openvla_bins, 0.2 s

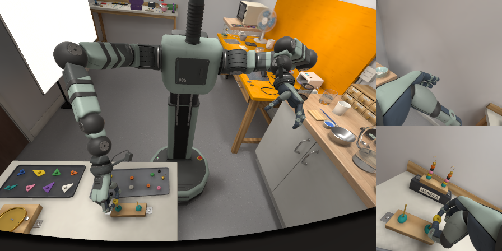R -242 259 587, 26 75 61, -19 66 -73, 6, tips 14 25 90, 15 52 92, 5 37 56, -8 35 50. L 297 -30 557, -61 78 -15, -77 -53 36, 81, tips 13 10 103, 18 -89 104, 3 -89 105, -11 -90 102. Base. Camera 682, 9 -73 -68

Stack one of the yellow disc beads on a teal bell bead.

127 140 139 128 128 128 10 128 128 128 128 128 128 128 128 128 128 128 128 128 128 128 128 128 128 255 128 128 128 128 128 128 128 128 128 128 128 128 128 128 128
